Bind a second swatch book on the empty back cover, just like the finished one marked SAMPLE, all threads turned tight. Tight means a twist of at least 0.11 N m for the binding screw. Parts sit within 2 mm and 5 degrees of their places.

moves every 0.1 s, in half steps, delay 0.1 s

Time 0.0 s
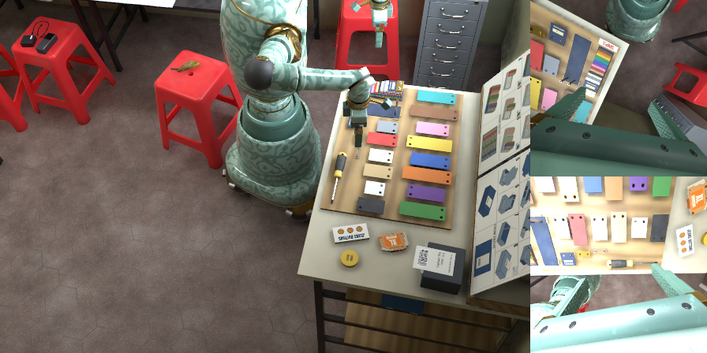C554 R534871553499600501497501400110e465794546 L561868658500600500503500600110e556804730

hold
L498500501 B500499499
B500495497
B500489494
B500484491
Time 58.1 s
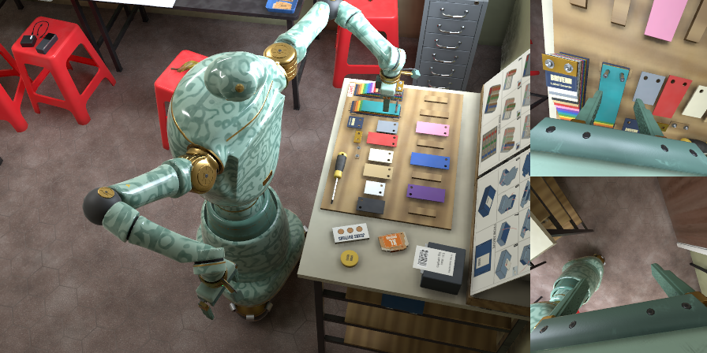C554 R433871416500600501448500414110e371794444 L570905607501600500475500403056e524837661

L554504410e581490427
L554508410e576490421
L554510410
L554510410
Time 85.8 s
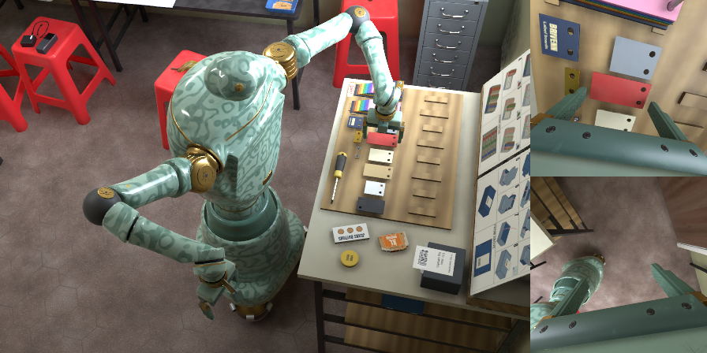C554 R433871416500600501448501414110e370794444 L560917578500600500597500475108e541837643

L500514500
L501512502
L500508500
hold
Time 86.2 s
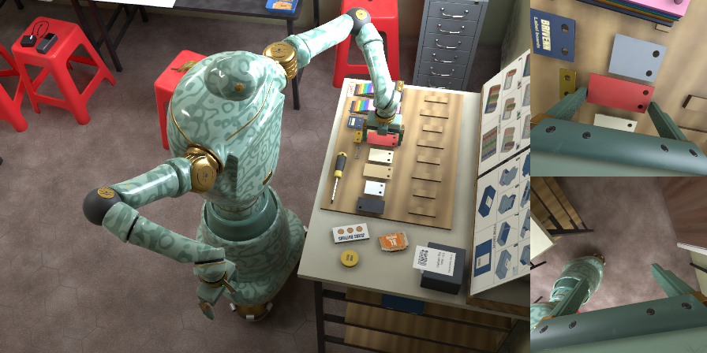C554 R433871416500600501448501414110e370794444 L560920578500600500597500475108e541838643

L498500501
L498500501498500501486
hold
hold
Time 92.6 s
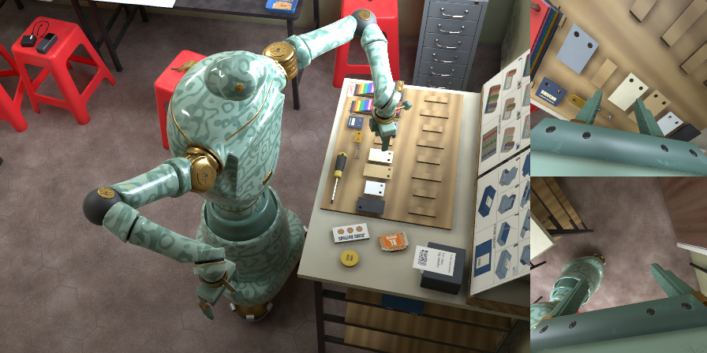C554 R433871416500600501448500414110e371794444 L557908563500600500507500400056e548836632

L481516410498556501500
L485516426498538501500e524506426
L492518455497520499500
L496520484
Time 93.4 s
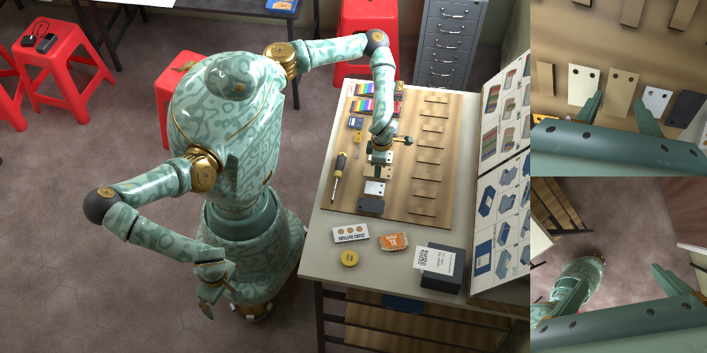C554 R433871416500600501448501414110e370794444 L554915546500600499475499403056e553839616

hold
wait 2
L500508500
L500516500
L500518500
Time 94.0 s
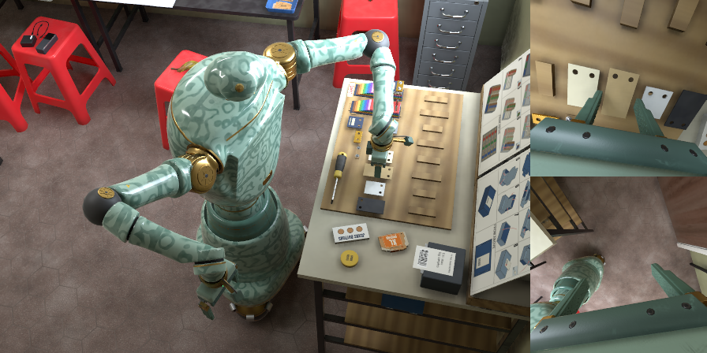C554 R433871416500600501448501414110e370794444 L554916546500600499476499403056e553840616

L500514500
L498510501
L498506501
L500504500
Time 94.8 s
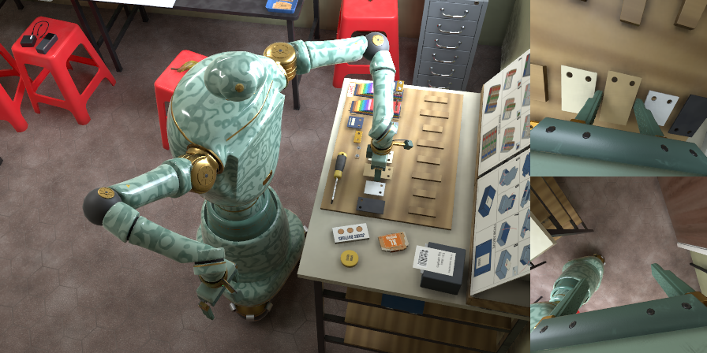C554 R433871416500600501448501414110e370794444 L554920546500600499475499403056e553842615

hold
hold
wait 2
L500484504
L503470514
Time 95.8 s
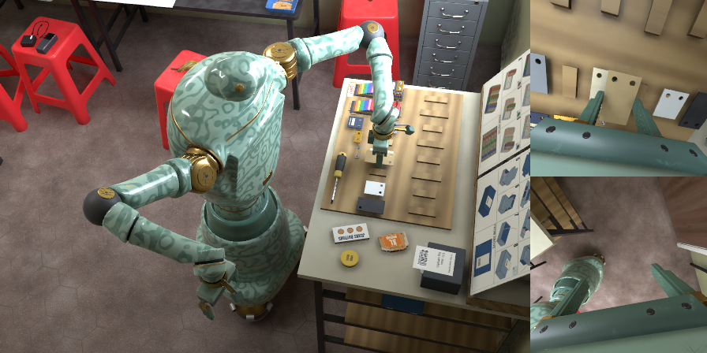C554 R433871416500600501448501414110e370794444 L557912562500600499476499403051e548838631

L523486606
L524486605
L523486606503500501500
L523486606
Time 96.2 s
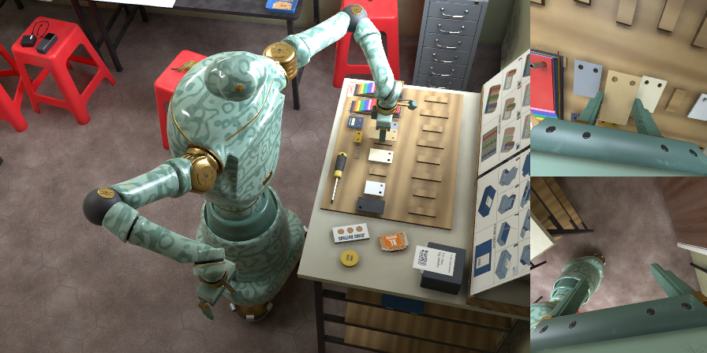C554 R433871416500600501448501414110e370794444 L562909584500600499475499403051e536837650

L525486607
L523488603
L520488593
L517490579
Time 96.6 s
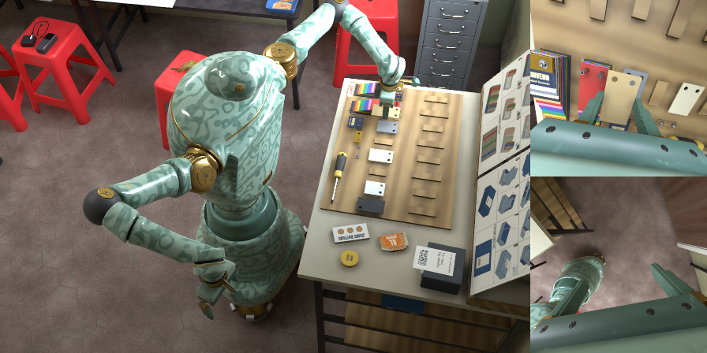C554 R433871416500600501448501414110e370794444 L567906607500600500475500403051e522836662

L511498555
L507506530
L504508512
L500506504
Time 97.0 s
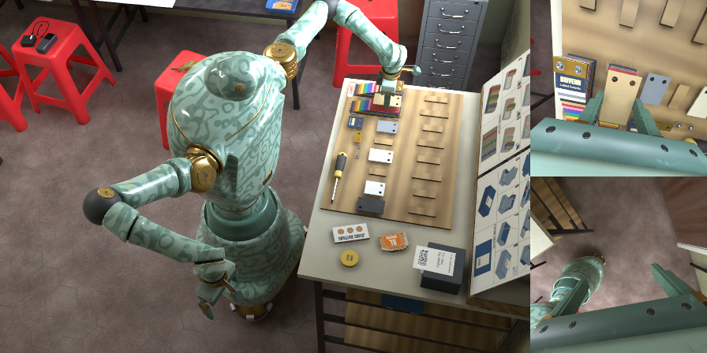C554 R433871416500600501448501414110e370794444 L569907615500600500475500403051e519836664

hold
hold
L500500500
hold
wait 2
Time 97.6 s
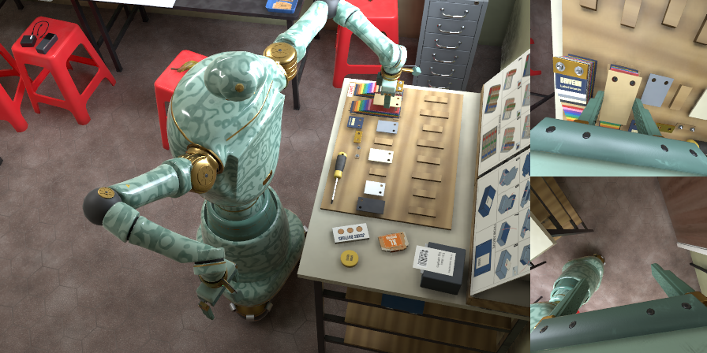C554 R433871416500600501448501414110e370794444 L569908615500600500475500403051e518836664

L499502498
L499506498
L497506499
L497504499
L500504500
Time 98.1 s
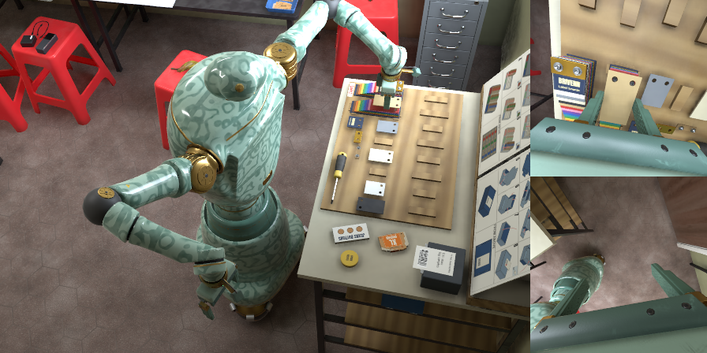C554 R433871416500600501448501414110e370794444 L569909615500600500475500403051e519836664

L500504500
hold
hold
hold
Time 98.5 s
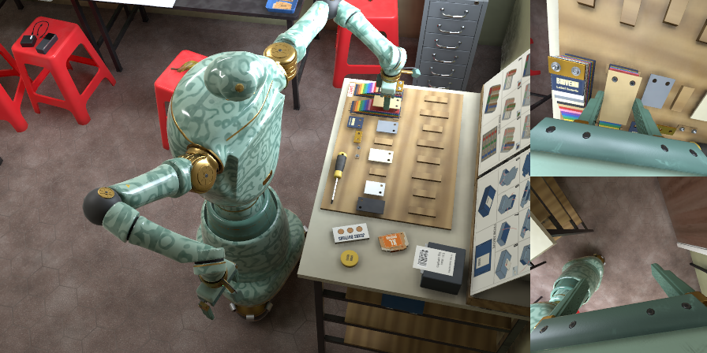C554 R433871416500600501448501414110e370794444 L569909614500600500475500403051e519836664

L500506500
L500514500
L500516500
L500514500
L498510501
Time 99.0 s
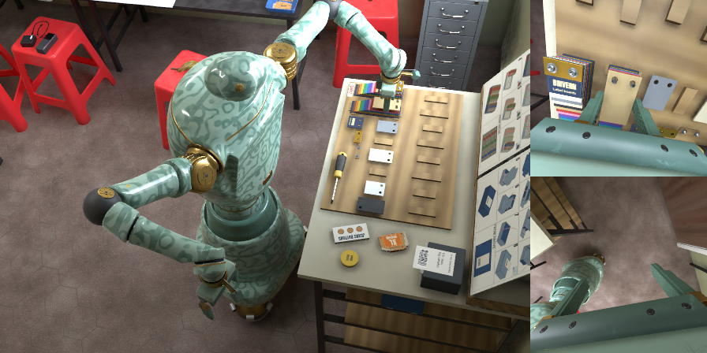C554 R433871416500600501448501414110e370794444 L569912614500600500475500403051e520837664

L498506501499500498511
hold
L500500500
hold
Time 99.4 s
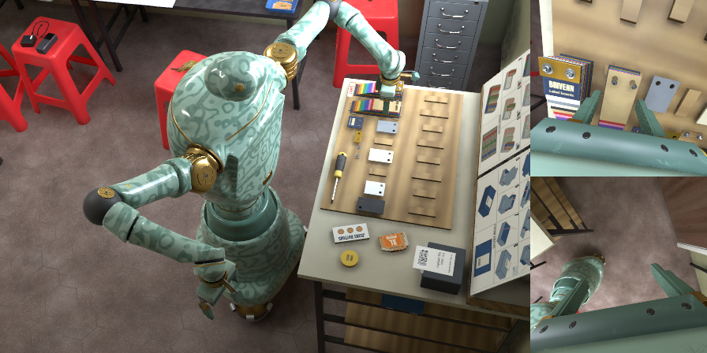C554 R433871416500600501448501414110e370794444 L569914615501600500475500403062e520837664

hold
hold
L497486495500498500500
L495474482500494500500
L488480452500476500500
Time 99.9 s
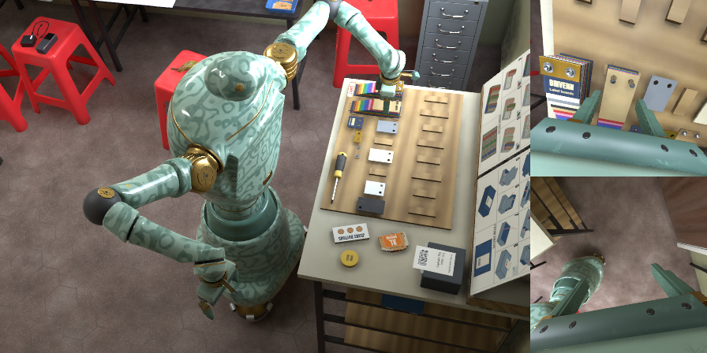C554 R433871416500600501448501414110e370794444 L568911613501600500478500403062e520837664

L481492422500454500494
L477498406501436502500
L476500404500426500500e557498454
L476500408500420500500
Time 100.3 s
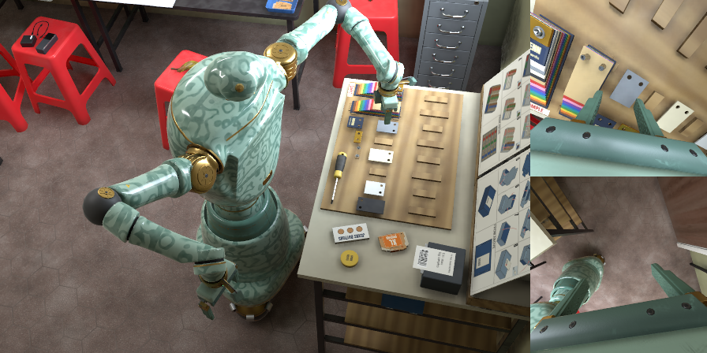C554 R433871416500600501448500414110e371794444 L564910594500600500521500402056e530837656

L477498415500416500500
L477502419498416501500
L479500423498416501500
L481500426500418500500
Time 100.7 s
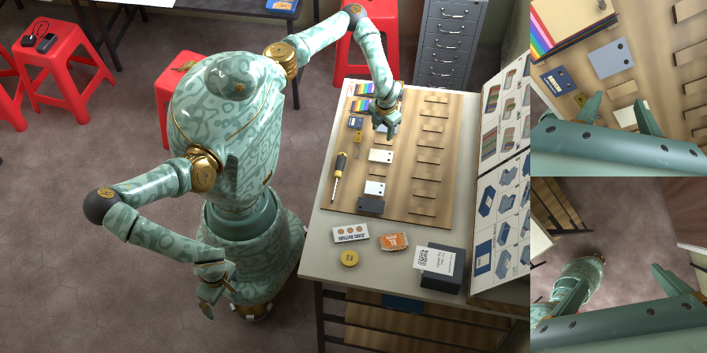C554 R433871416500600501448500414110e371794444 L559910576500600500575500434056e541837643

L481500426500416500500e539490438
L482500428500416500500e536488436
L482500428499414498500e532488433
L481500426497414499500
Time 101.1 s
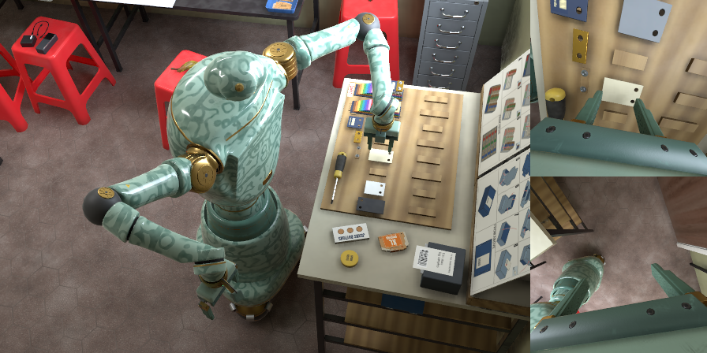C554 R433871416500600501448500414110e370794444 L555910560501600500600499491056e549835629

L481500426498416501500
L480500424500416500500
L479500423500418500500
L479500418498418501500
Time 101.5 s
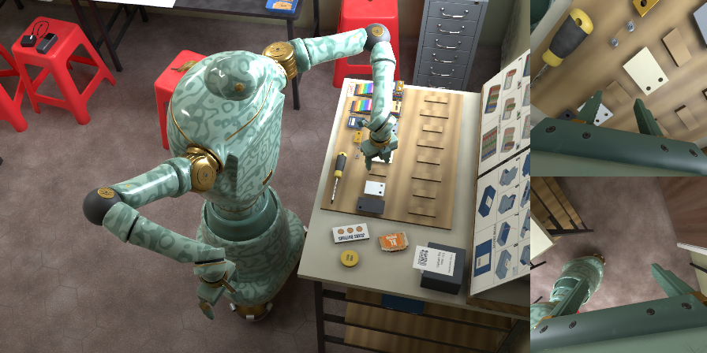C554 R433871416500600501448500414110e370794444 L551911543500600500586500552056e554833611

L479500414497418499500
L476500408499420498500
L474500405500426500500
L478504416498444501500
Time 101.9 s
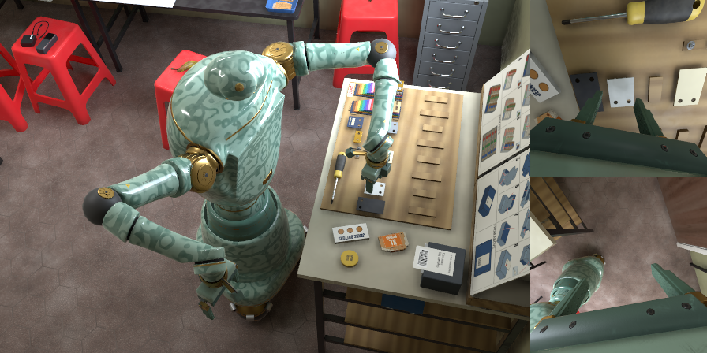C554 R433871416500600501448500414110e370794444 L547911526500600500548500588056e555831595

L482508432497460499500
L490514460497480499500
L496516484
L498514496
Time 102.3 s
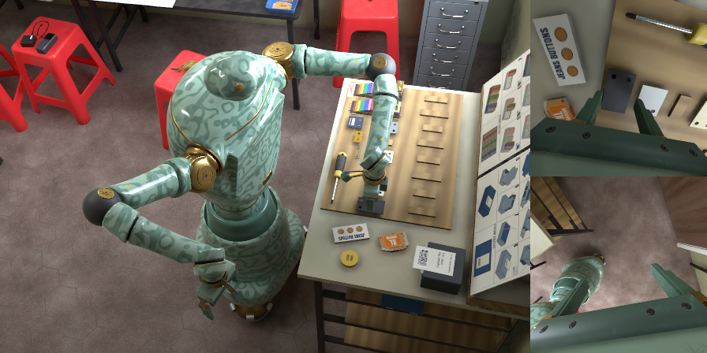C554 R433871416500600501448500414110e370794444 L544914513500600500524500597056e553832579

L500508500
hold
hold
hold
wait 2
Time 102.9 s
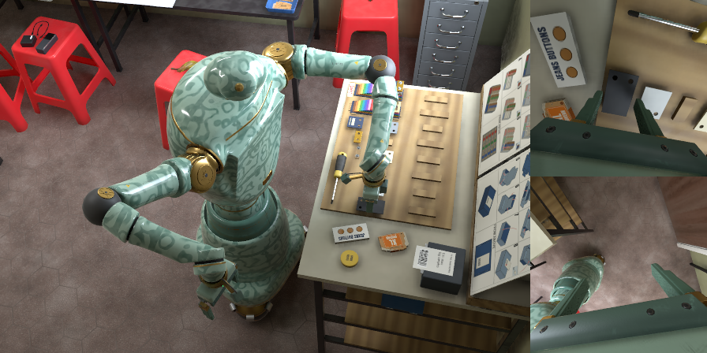C554 R433871416500600501448501414110e370794444 L544915513500600499525501597056e553832579

L500508500
L500516500
L498518501
L498514501
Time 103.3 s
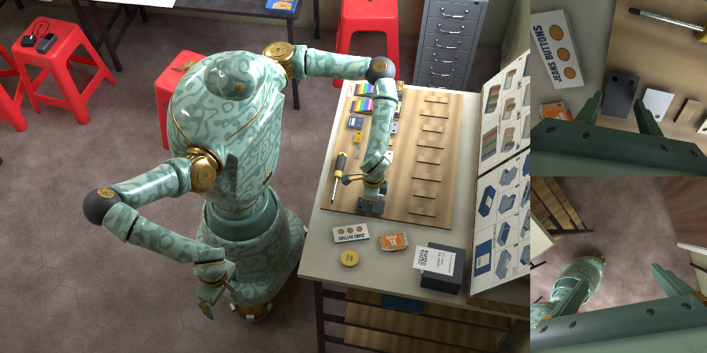C554 R433871416500600501448501414110e370794444 L544918513500600499525501597056e553834579

L498510501
L500506500
L500504500
hold
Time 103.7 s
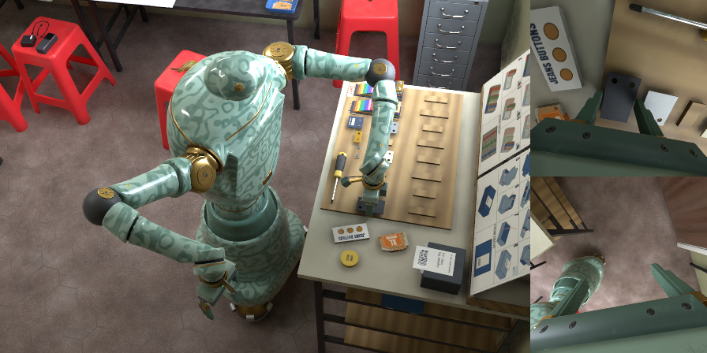C554 R433871416500600501448501414110e370794444 L544920513500600499525501597056e553836579

hold
L500498500500500500486
hold
hold
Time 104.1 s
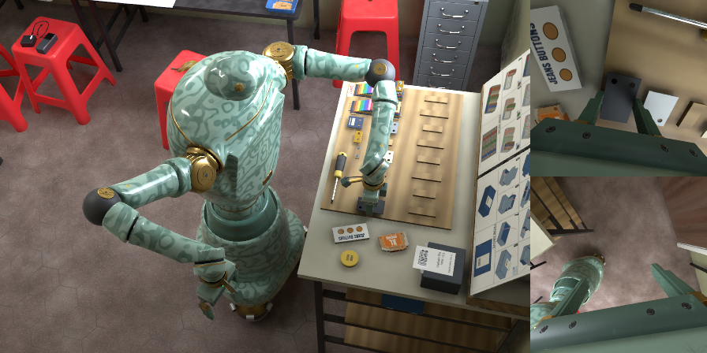C554 R433871416500600501448501414110e370794444 L544920513500600499525501597051e553836579

hold
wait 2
L500484504
L503470514500504500500
L510468544500520500500
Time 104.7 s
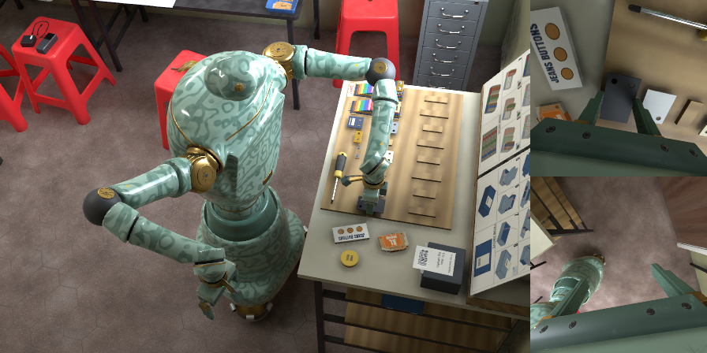C554 R433871416500600501448501414110e370794444 L544917514500600499526501597051e553834580

L519474574500540500500e513480575
L522482592501558502500
L525488598503572501500
L523492594502578499500
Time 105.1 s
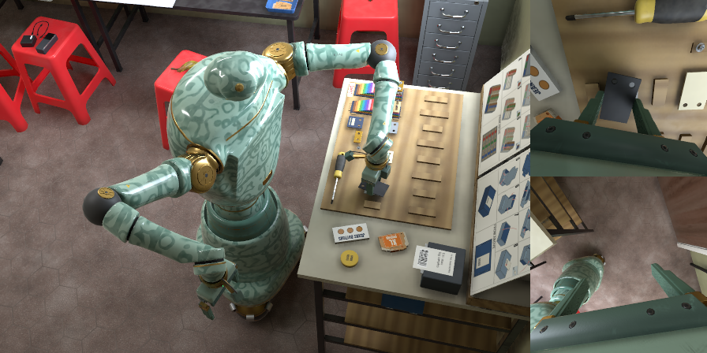C554 R433871416500600501448501414110e370794444 L549912532500600499562501578051e555831600

L520494589502582499500
L520494584503584501500
L521494582503584501500
L521494577500582500500
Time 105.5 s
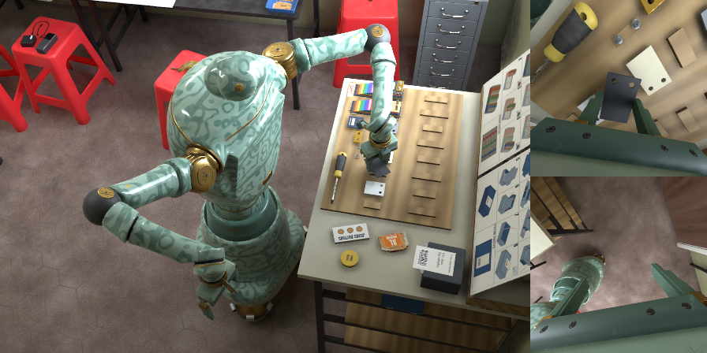C554 R433871416500600501448501414110e370794444 L553911550500600499596500527051e552834620

L518494576500582500500
L518492572502582499500
L518492572502584499500
L519494574500586500500
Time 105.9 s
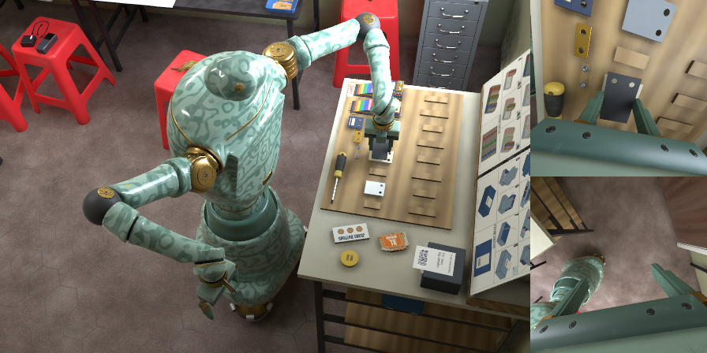C554 R433871416500600501448501414110e370794444 L558909566500600499594499465051e546836636

L518494576500584500500
L520492576502584499500
L520494576502582499500
L520494580500582500500
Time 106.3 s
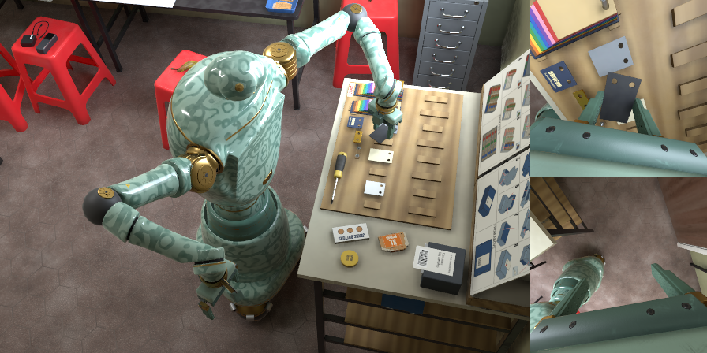C554 R433871416500600501448501414110e370794444 L562908583500600500555499416051e536837649

L521492586500582500500
L524490592500580500500
L524492596502576499500
L521492586502562499500
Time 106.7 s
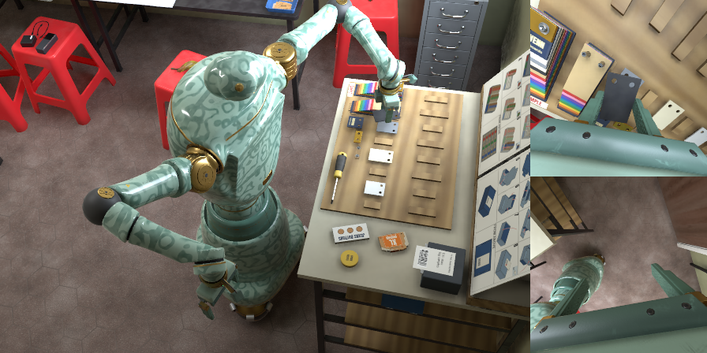C554 R433871416500600501448501414110e370794444 L567906603500600500498500400051e524836660

L517494570500544500500
L512500548500526500500
L507508526500512500500
L503510510
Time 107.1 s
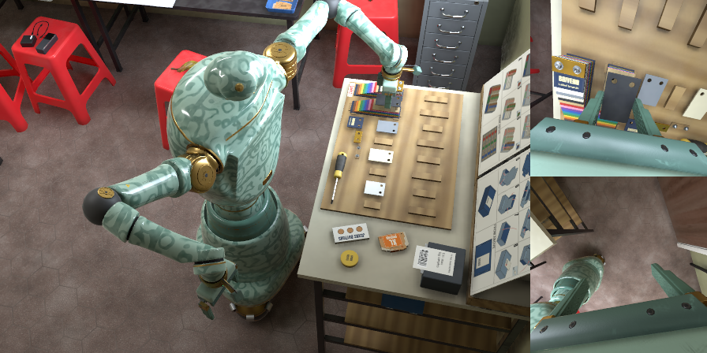C554 R433871416500600501448501414110e370794444 L569907614500600499476499403051e519836664

L502508504502502499500
hold
hold
hold
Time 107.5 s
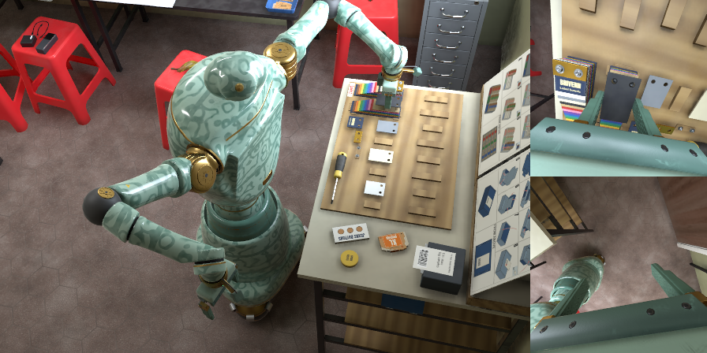C554 R433871416500600501448501414110e370794444 L570908614500600500475500403051e519836664

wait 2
L497502499
L496504500
L497504499
L500504500
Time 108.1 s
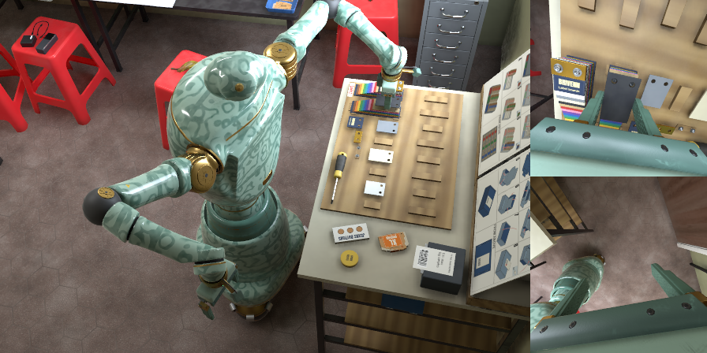C554 R433871416500600501448501414110e370794444 L569908614500600500475500403051e519836664

L500504500
L498504501
hold
hold
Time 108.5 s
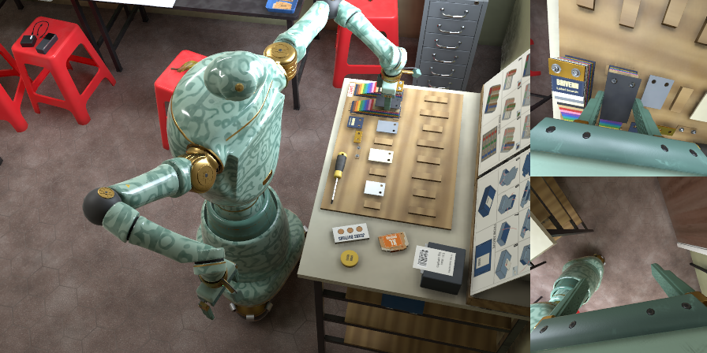C554 R433871416500600501448501414110e370794444 L569909614500600500475500403051e519836664

hold
L500508500
L500516500
L500516500498500501500
L498510501498500501511
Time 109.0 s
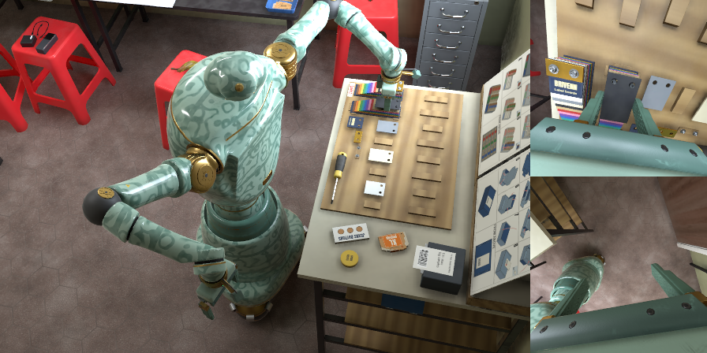C554 R433871416500600501448501414110e370794444 L569911614500600500475500403051e520836663

L500504500
hold
hold
hold
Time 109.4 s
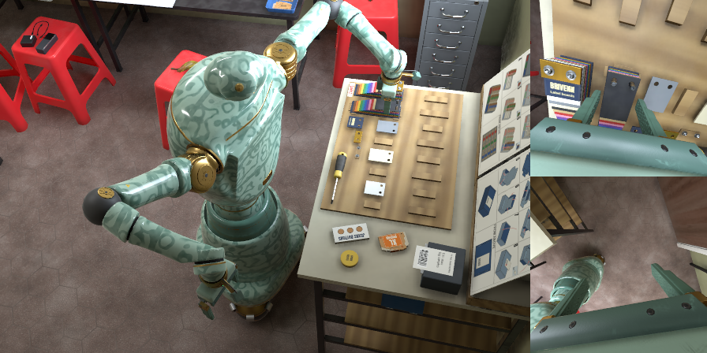C554 R433871416500600501448501414110e370794444 L569913614500600500475499403062e520836663

L497486495
L494476485
L489482454
L484492423500500500494
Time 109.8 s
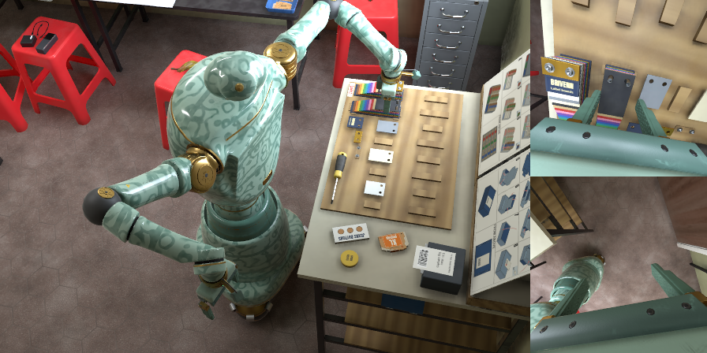C554 R433871416500600501448500414110e370794444 L568909609500600499475499403062e522836662

L479500405
L477504401e559498450
L476504400
L477502401
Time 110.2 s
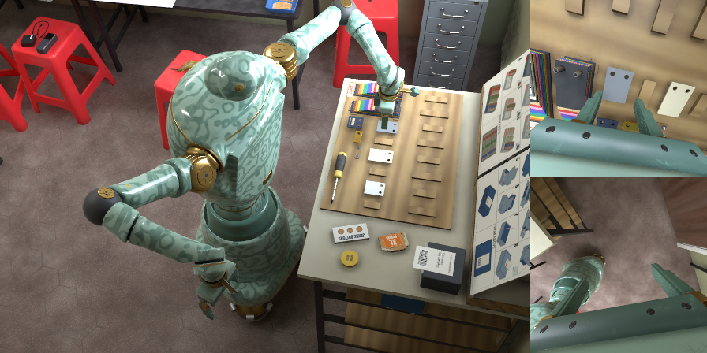C554 R433871416500600501448500414110e370794444 L564910591500600500475500403056e531837655

L477504401
L479504405
L479508418
L485512438
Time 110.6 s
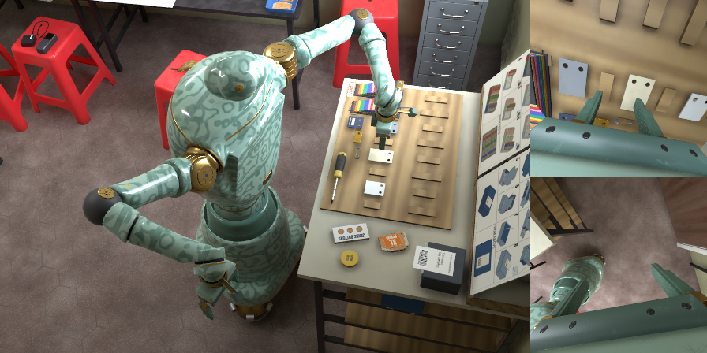C554 R433871416500600501448500414110e371794444 L559911568500600500475500403056e545837636

L492514464
L496516484
L498514496
L498508501
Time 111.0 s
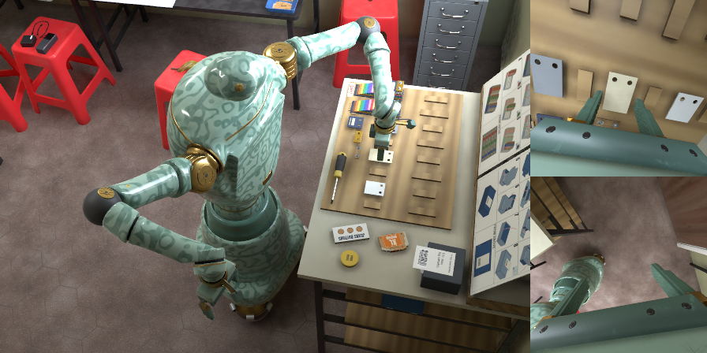C554 R433871416500600501448500414110e370794444 L558915563500600500475500403056e548839631

hold
hold
hold
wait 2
L500508500
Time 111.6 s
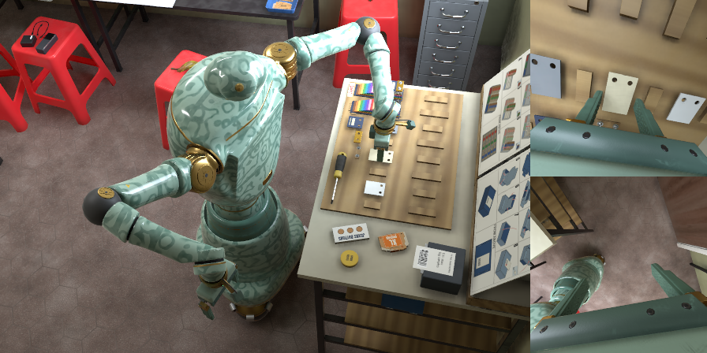C554 R433871416500600501448501414110e370794444 L558915563500600499475499403056e548839632

L500516500
L500518500
L500514500
L500510500
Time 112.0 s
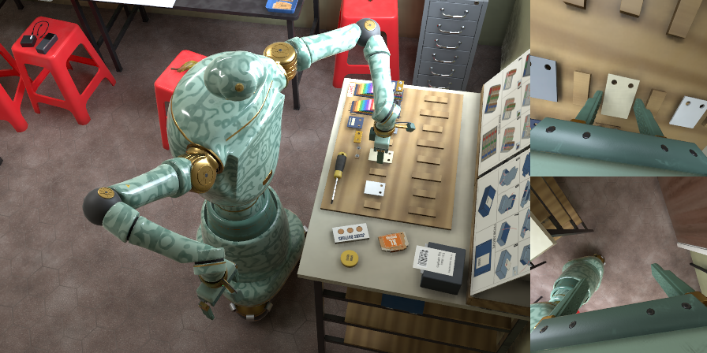C554 R433871416500600501448501414110e370794444 L558919563500600499475499403056e548841631

L500506500
hold
L498500501
L498500501500500500486
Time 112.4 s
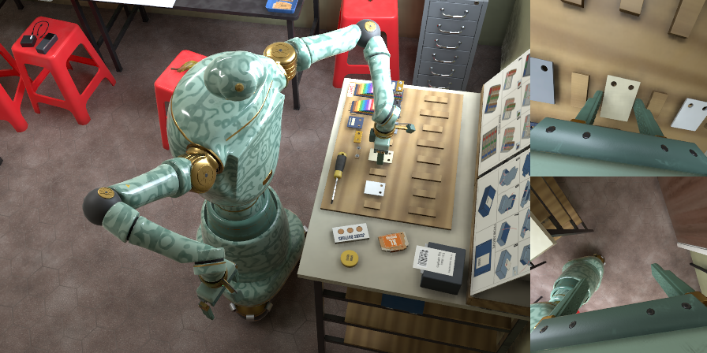C554 R433871416500600501448501414110e370794444 L558920563500600499475499403056e548841631

hold
hold
hold
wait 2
L502484504
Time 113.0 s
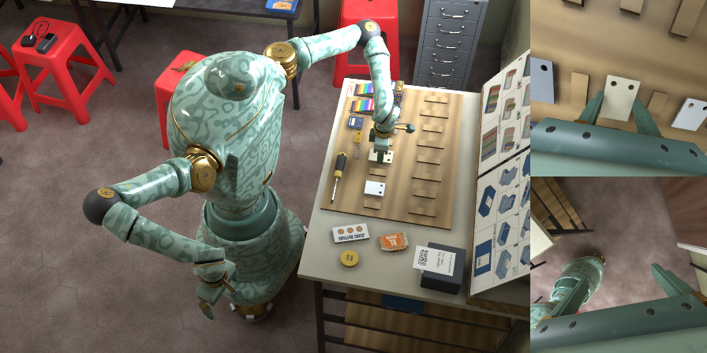C554 R433871416500600501448501414110e370794444 L558920563500600499475499403051e548841631

L502470512
L508464541
L517466570
L523474590
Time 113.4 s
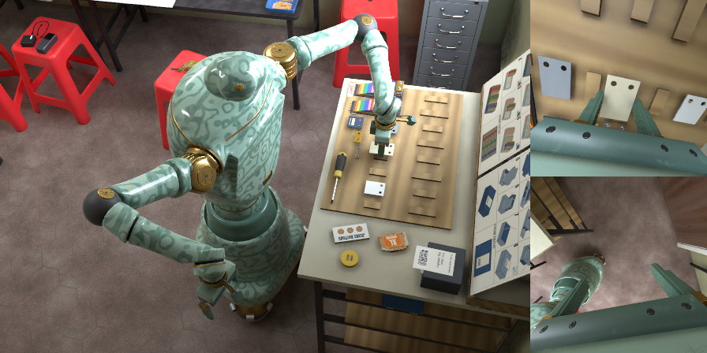C554 R433871416500600501448501414110e370794444 L560913571500600499475499403051e543838639

L525478598
L524480600
L524482600
L526482600
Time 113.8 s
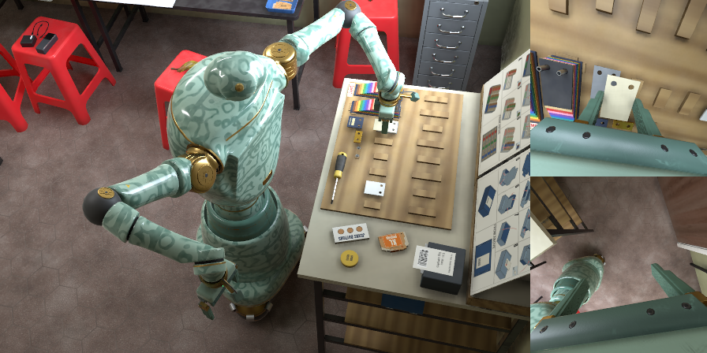C554 R433871416500600501448501414110e370794444 L565908593500600499475499403051e531837655

L524482596
L520484584
L515490567
L509502543
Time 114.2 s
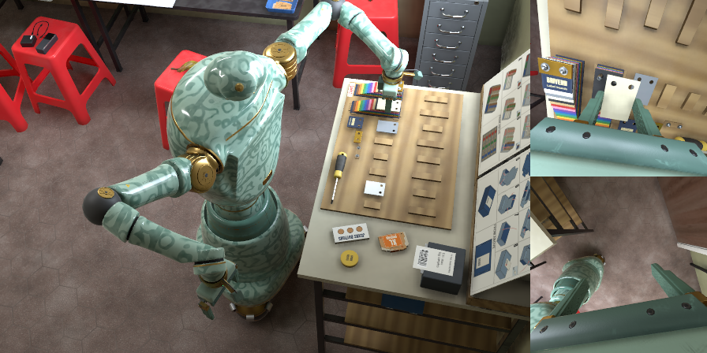C554 R433871416500600501448501414110e370794444 L570905611500600499475499403051e521836663

L505510522502500499500
L503510510
L501508502
hold
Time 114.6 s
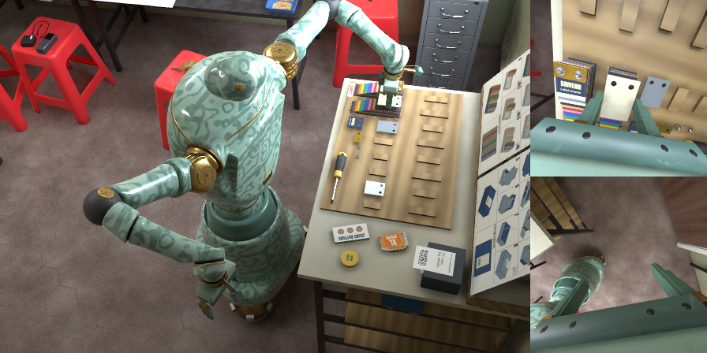C554 R433871416500600501448501414110e370794444 L571907614500600500475500403051e520836664

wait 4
L498502501
L497504499
L497504499
L498504501
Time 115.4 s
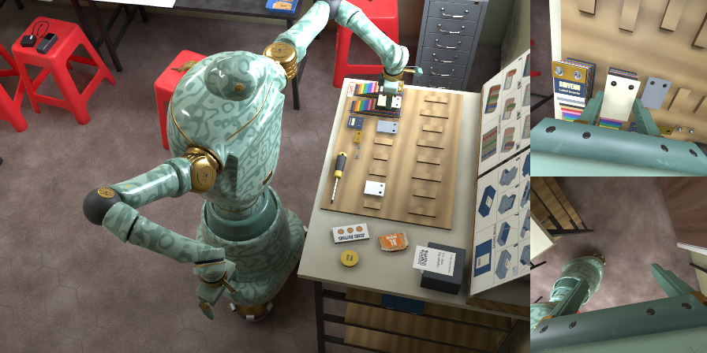C554 R433871416500600501448501414110e370794444 L570908614500600500475500403051e520836663

L498504501
L500504500
hold
hold
